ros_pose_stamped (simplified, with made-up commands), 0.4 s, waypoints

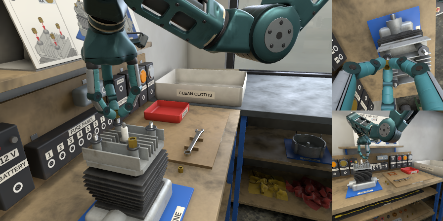R 426 355 1066, 0 0 -100, -89 45 0, 7, tips 0 -13 152, 9 5 152, -10 6 152. Base. Camera 81 627 1231, 58 -72 -37, -79 -62 -4
pose: {position: {x: 0.4259, y: 0.3553, z: 1.0659}, orientation: {x: -0.523, y: 0.853, z: -0.001, w: 0.001}}
gripper: {position: 0.0067}
thumb: {thumb_x: 0.0000, thumb_y: -0.0126, thumb_z: 0.1520}
index: {index_x: 0.0092, index_y: 0.0053, index_z: 0.1521}
middle: {middle_x: -0.0102, middle_y: 0.0059, middle_z: 0.1525}
base: {forward: 0.0000, left: 0.0000, turn_left: 0.000}

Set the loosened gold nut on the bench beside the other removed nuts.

pose: {position: {x: 0.4248, y: 0.3546, z: 1.0758}, orientation: {x: -0.527, y: 0.850, z: 0.001, w: -0.001}}
gripper: {position: 0.0106}
thumb: {thumb_x: 0.0000, thumb_y: 0.0074, thumb_z: 0.1410}
index: {index_x: -0.0138, index_y: -0.0087, index_z: 0.1351}
middle: {middle_x: 0.0138, middle_y: -0.0091, middle_z: 0.1345}
